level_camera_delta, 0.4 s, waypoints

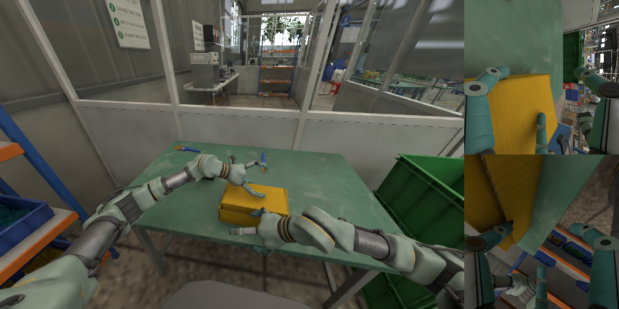R 53 489 294, -56 72 40, -38 20 -90, 104, tips 0 -60 146, 52 30 147, -52 30 146. L 111 443 486, 86 47 17, 39 -84 38, 115, tips 0 66 146, 57 -32 147, -57 -33 147. Base. Camera 560, 0 54 84, 100 0 0

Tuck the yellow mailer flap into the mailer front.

R500493496498498501506t500491499i500500500m500500500 L502506499502500501504t500500499i498497499m500490499 B500500500
